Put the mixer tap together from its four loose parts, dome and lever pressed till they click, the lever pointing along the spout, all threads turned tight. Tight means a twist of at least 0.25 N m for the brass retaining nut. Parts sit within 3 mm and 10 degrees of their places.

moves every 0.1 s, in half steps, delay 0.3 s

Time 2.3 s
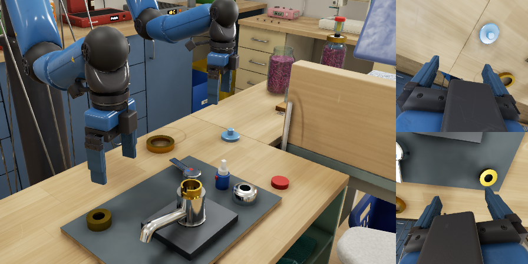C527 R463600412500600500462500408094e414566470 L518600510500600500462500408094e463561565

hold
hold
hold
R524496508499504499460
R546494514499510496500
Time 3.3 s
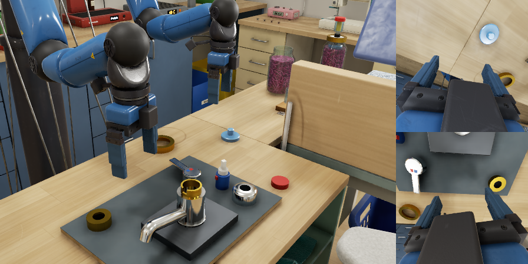C527 R478598417503600498452500412080e421564470 L518600510500600500462500408094e464561565

R600486529496520493500
R594486529496520493500
R586488526494518494500
R566490520496514496500
R544494514499508496500
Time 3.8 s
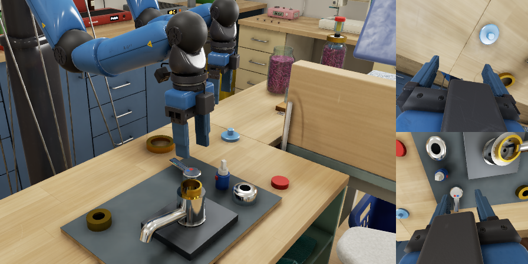C527 R503595424507600494437500422054e432559470 L518600510500600500462500408094e464561565

R521496505500504497500
R506498500499502499500
hold
hold
hold
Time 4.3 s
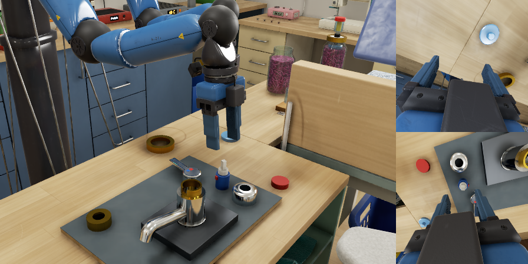C527 R516593428510599491430500429054e442553471 L518600510500600500462500408094e464561565

hold
hold
R497498500
hold
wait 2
R501522499508518506500
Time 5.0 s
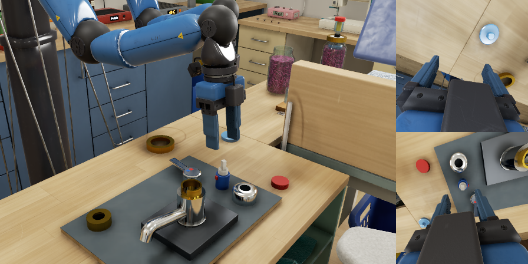C527 R516593428510599490430500429054e441553471 L518600510500600500462500408094e464561565

R503546494514534512500
R504554493514534512500
R504554496513526507460
R501538499507514504460
R499520499501504501460
